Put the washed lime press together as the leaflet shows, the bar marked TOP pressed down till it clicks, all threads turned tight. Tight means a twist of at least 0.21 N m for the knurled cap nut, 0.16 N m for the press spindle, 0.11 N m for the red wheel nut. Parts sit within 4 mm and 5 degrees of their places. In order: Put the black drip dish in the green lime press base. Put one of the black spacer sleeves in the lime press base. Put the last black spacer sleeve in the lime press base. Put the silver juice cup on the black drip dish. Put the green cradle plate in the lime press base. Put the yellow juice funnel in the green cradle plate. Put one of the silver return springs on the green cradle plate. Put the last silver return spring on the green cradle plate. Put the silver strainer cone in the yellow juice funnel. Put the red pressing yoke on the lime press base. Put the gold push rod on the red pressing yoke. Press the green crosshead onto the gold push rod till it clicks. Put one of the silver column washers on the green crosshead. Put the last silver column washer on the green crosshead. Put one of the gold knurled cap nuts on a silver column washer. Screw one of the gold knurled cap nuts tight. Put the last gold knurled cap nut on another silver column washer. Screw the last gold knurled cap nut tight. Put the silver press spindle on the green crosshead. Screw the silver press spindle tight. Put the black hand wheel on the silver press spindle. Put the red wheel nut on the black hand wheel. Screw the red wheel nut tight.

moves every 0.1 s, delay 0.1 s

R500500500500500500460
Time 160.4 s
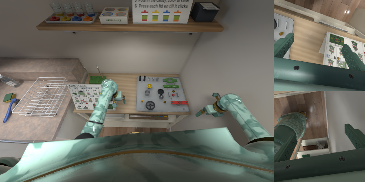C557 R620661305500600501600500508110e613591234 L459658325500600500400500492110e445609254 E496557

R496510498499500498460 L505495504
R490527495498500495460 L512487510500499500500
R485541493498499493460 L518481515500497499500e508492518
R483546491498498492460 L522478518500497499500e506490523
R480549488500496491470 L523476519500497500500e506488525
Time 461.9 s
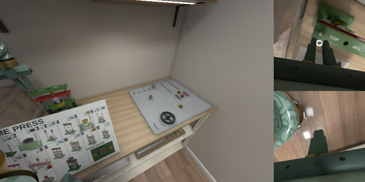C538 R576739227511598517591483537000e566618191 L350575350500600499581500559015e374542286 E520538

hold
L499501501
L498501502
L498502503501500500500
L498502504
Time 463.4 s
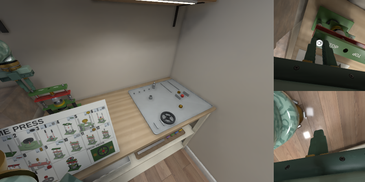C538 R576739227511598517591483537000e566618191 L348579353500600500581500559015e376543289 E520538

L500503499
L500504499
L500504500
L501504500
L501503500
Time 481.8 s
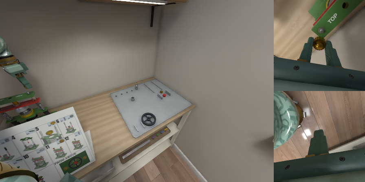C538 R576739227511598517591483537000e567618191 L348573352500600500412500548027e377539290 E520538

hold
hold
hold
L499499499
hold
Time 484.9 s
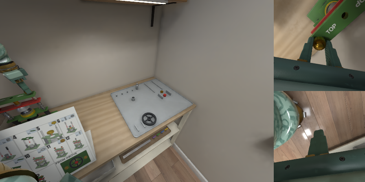C538 R576739227511598517591483537000e566617191 L346579349500600500412500548027e373540284 E520538

L499500499500535500500
L499501499500551500500
L499501499499557500500
L499501499499559500500
L499501499500559500500
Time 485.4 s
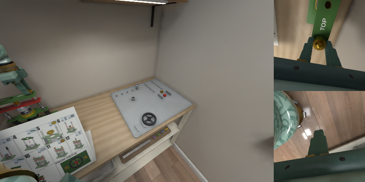C538 R576739227511598517591483537000e566617191 L346580349500600500457500590027e372540284 E520538

L499501498500558500500
L499501498500558500500
L499501498499559500500
L499501498499559500500
L499501498499558500500
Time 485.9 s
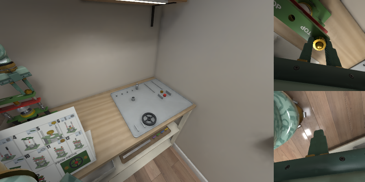C538 R576739227511598517591483537000e566617191 L346580349500600501557500582027e372540283 E520538

L499501498500558500500
L499501498499559500500
L499501498499559500500
L499500498499546500500
L499500498500524500500
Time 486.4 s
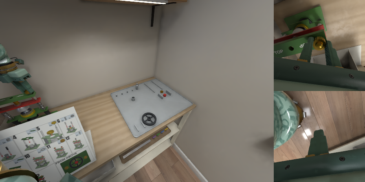C538 R576739227511598517591483537000e566617191 L346580349500600501600500492027e372540283 E520538

L499500498500507500497
hold
hold
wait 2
L499499499499477500509
L499499498498453500500
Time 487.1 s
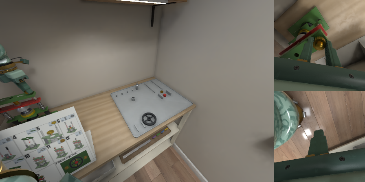C538 R576739226511598517591483537000e566617191 L346580349500600501596500471027e372540283 E520538

L499499499499441500500
L500500500499439501500
L501499500500438501500
L501499500500438500500
L500499500500438500500
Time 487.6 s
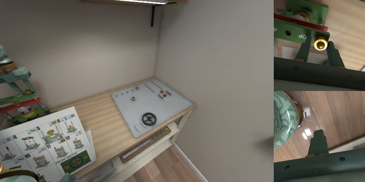C538 R576739227511598517591483537000e566617191 L346580349500600499577500564036e373540284 E520538

L500500500500438500500
L501500500500438501500
L500500500500438501500
L500500500500438501500
L500500500500438500500
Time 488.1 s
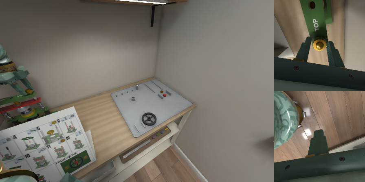C538 R576739227511598517591483537000e566618191 L346579349500600500476500597036e373540284 E520538

L500499499500438500500
L500499499500438500500
L500499499500438500500
L500500500500438501500
L500500500500438501500
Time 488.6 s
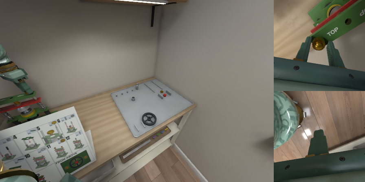C538 R576739227511598517591483537000e566618191 L346579349500600501402500520036e372540283 E520538

L500500500500438500500
L500499499501438500500
L500499499501438500500
L500499499500438501500
L500500500500438500500
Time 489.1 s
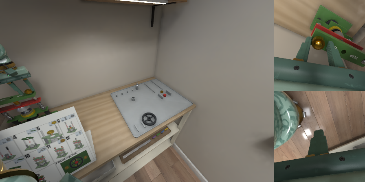C538 R576739227511598517591483537000e566618191 L346579349499600501439500421036e372540283 E520538

L500500500500438500500
L500499500500446500481
L500499500500487500500
L500500499500533500500
L501499499500557500500
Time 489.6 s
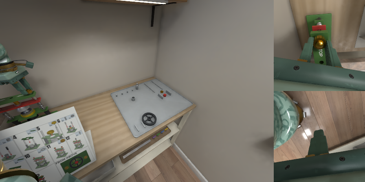C538 R576739227511598517591483537000e566617191 L346580349500600499520499402027e373541284 E520538

L501499499500562500500
L501500498500563499500
L501500498500564499500
L500500497499563500500
L500499497499563500500
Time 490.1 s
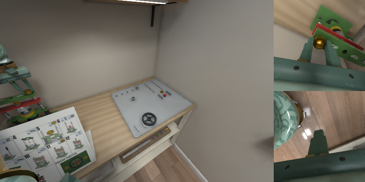C538 R576739226511598517591483537000e566617191 L346580349499600501424500435027e373541283 E520538

L500499497499563500500
L499500497499563500500
L499500496499563500500
L498500496499563500500
L498500497499563500500
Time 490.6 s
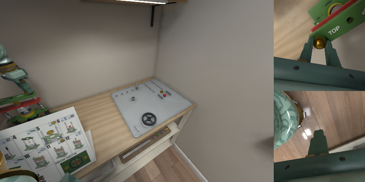C538 R576739226511598517591483537000e566617191 L346580350500600502408499540027e372541283 E520538

L497500497499562500500
L497500497499562500500e500498501
Re500500500 L497500497499563500500
L496500498499563501500e499499501
L496500498500563501500e499500501
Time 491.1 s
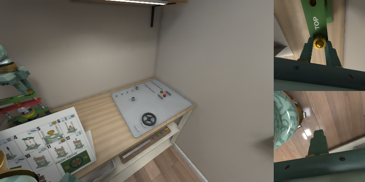C538 R576739227511598518591483537000e566618192 L347580349502600501496499600027e372541284 E520538

L496500499500562501500e499499500
L496500499500563501500e499500501
L497500500500563500500e499500500
L497500500500563500500
L497500500500562500500
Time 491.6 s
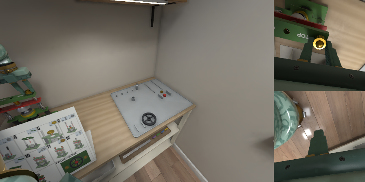C538 R576739227511598517591483537000e566618191 L347580349501600499588499547027e373541284 E520538

L497500500500558500500
L498500500500538500500
L498500500500516500500
hold
hold
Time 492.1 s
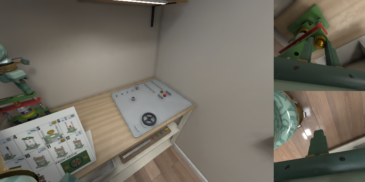C538 R576739227511598517591483537000e566618191 L346580349500600499596500472027e373541284 E520538

L500500500
hold
hold
hold
L499500500500476500510
L499500500500451500509
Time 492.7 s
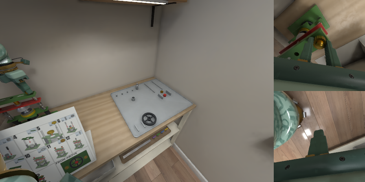C538 R576739227511598517591483537000e566618191 L346580349500600499596500472027e373541284 E520538

L500500501500439500500
L501499500500439501500
L500499500500439501500
L500499500500438501500
L500500500500438501500
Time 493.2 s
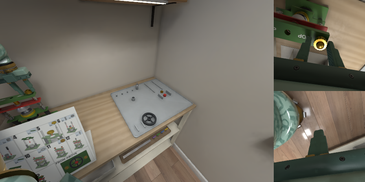C538 R576739227511598517591483537000e566618191 L346580349501600499576500565036e373541284 E520538

L500500500500439501500
L500499499501439500500
L501499500501438500500
L500500499500438500500
L500500500500438500500
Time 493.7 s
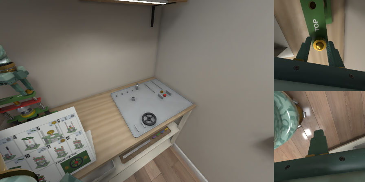C538 R576739227511598517591483537000e566618191 L346580349501600501475499597036e372541283 E520538

L500499500500439500500
L500499500500439500500
L500500499500439500500
L500500499500438500500
L500499500500438500500
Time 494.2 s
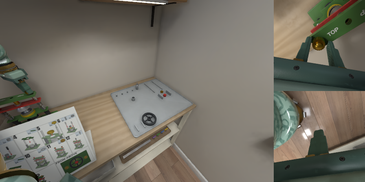C538 R576739227511598517591483537000e566618191 L346580349500600501402500520036e372541283 E520538

L500499500500439500500
L500500500500438501500
L500500499500438501500
L500499499500439500500
L500499500500439500500
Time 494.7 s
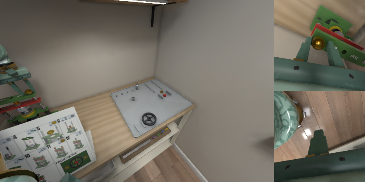C538 R576739227511598517591483537000e566618191 L346580349499600500439500421036e372541283 E520538

L500499500500438500500
L500500500500446500481
L500500500500488500500
L501500499500534500500
L501500499500557500500
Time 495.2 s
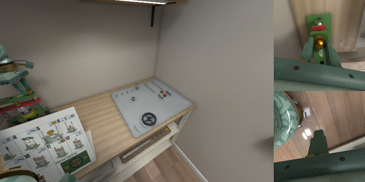C538 R576739227511598517591483537000e566618191 L346580349500600500518500402027e373541284 E520538

L501500499500562500500
L501500498500564500500
L500500498500564499500
L500500498499563499500
L500500497499563500500
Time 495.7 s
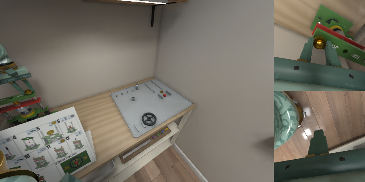C538 R576739226511598517591483537000e566618191 L346580349499600501422500437027e372541283 E520538

L500500497499563500500
L499500497499563500500
L499500497499564500500
L498500497499563500500
L498500497499563500500
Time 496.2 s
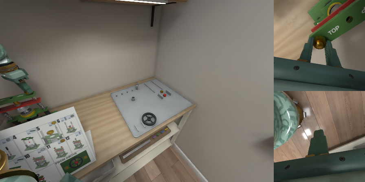C538 R576739227511598517591483537000e566618191 L346580350500600501410500543027e372541283 E520538

L498500497499563500500
L497500497499563500500e499498500
L497500498499563500500
L497500498499563500500
L497500498500563500500
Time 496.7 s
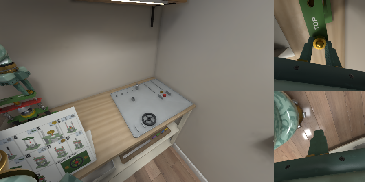C538 R576740227511598517591483537000e566618192 L347580350501600501500499600027e372541284 E520538

L497500499500563500500
L497500499500563501500
L497500499500563500500
L497500500500563500500
L497500500500563500500
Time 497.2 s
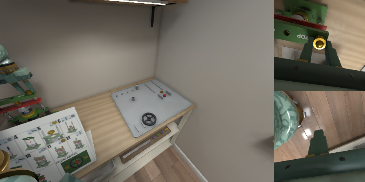C538 R576740227511598517591483537000e566618192 L347580349501600499590499543027e373542285 E520538

L498500500501559500500
L498500500501538500500
L499500500500516500500
hold
hold
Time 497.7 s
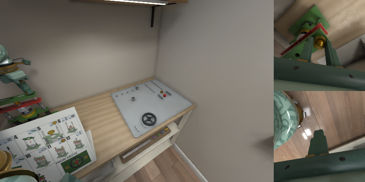C538 R576740227511598517591483537000e566618192 L346580349500600499594500467027e373542284 E520538

L499500500500475500510
L499500500500450500509
L500500500500439500500
L501500500500438501500
L500499500500438501500
